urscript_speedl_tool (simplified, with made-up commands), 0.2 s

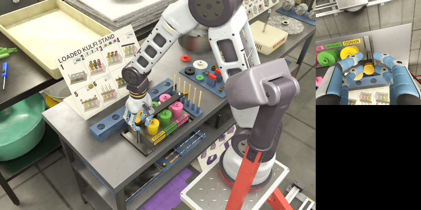R -66 845 763, 0 100 0, -81 0 -58, 23, tips 19 -20 146, 18 19 147, -18 21 147, -18 -19 146. Camera 992, 0 70 71, 100 0 0

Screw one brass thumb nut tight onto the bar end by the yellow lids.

speedl(in_tool([-0.007, 0.036, 0.000, -0.01, -0.01, 2.05]), a=5)
rq_move(209)
set_thumb([0.000, 0.000, 0.000])
set_index([0.000, 0.000, 0.000])
set_middle([0.000, -0.005, -0.004])
set_ring([0.000, 0.000, 0.000])
